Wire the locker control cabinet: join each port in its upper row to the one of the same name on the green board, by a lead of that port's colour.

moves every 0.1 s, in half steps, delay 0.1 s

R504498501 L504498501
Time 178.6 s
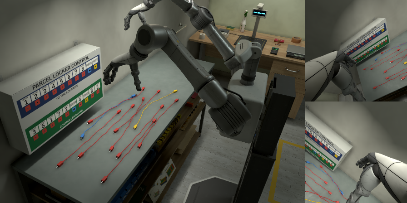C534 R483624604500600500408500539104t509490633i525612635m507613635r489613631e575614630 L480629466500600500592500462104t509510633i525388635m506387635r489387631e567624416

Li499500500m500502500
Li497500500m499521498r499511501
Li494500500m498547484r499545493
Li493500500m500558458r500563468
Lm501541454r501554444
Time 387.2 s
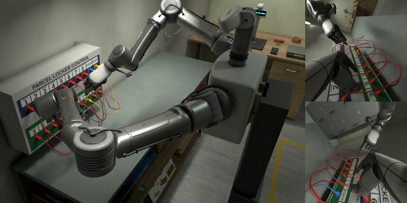C534 R436675521453583529444497417024t514523634i516579635m507545577r489544570e529591583 L404680475446580527458502409024t514477634i516421635m507453580r489457572e472626373

R577536471493516488500t498489500i500511500e494506496 L590506455492480484500t498511500i500489500
R575540478493514488500t498489500i500511500 L587522452491480482500t498511500i500489500
R573542489493512488500t498489500i500511500 L576528447493480481500t498511500i500489500
R570544505494510489500 L559536441493482481500
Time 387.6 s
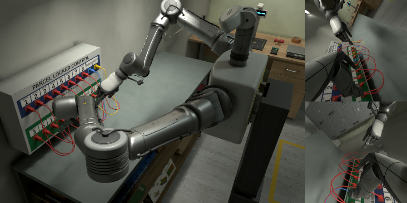C534 R452683516464588529436499423046t512509634i516594635m507547580r489543571e529592583 L421682464452586515472501404045t512491634i516407635m507453580r489457572e481618362

R570546521492508490500 L545546432494486483500i500496500
R563544530492506490500 L528550432497490486500
R554540531495506491500 L516548436498494488500
R541530523495504493500 L509538450498496490500
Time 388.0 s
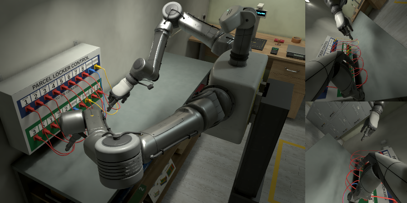C534 R465693520471592526431500427054t511503634i516599635m507547580r489543571e532600591 L429692450461591509481501402054t511497634i516401635m507453580r489457572e489614355

R529520515 L506524466498498494500
R516510509 L504512483
hold
hold
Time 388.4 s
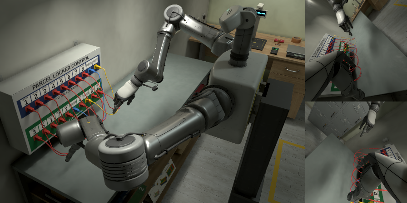C534 R470697522474593525431500428054t511503634i516599635m507547580r489543571e535605596 L430697444464593507482501402054t511497634i516401635m507453580r489457572e492613353

L503496501
hold
hold
hold
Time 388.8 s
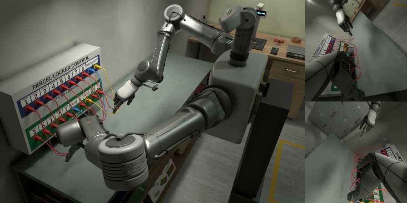C534 R470697522474593525431500428054t511503634i516599635m507547580r489543571e535604596 L430697444464593507482501402054t511497634i516401635m507453580r489457572e492613353

hold
hold
hold
